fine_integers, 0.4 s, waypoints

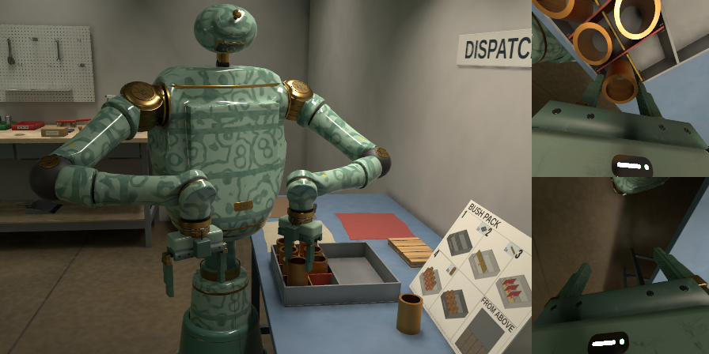R 352 -239 156, 0 0 -100, 0 100 0, 110. L 291 85 105, -1 0 -100, 95 30 -1, 56. Base. Camera 1225 -625 634, -82 53 -24, 54 84 1
35212,-23856,15565,6,31393,-10,11000,29124,8525,10528,-18524,-25338,97,5580,0,0,0

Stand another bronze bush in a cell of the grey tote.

35192,-23860,15570,6,31390,-8,11000,29061,8504,9720,-18513,-25334,108,4577,0,-1,0
